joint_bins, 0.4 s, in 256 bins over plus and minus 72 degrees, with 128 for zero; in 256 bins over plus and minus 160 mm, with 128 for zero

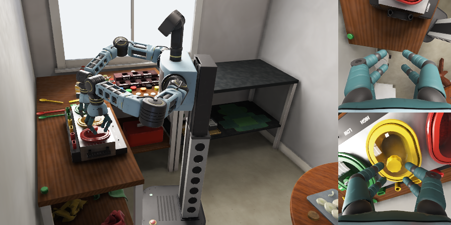R joints 102 16 -119 78 -74 68 155, 527 -67 158, 2 0 -100, 16 99 0, 41, tips 19 -29 131, 19 29 131, -19 27 131, -19 -27 130. L joints 112 69 -103 116 -80 93 -108, 418 281 278, -1 0 -100, -90 -43 1, 31, tips 18 23 131, 19 -24 131, -19 -23 131, -19 23 131. Torso joints 753. Base. Camera 258 1417 1013, -12 -86 -49, -99 10 6

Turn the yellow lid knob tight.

124 127 135 127 124 132 50 94 128 128 128 128 128 128 128 128 128 128 127 128 128 128 128 128 128 128 128 71 128 128 128 128 128 128 128 128 128 128 128 128 128 128 128 128
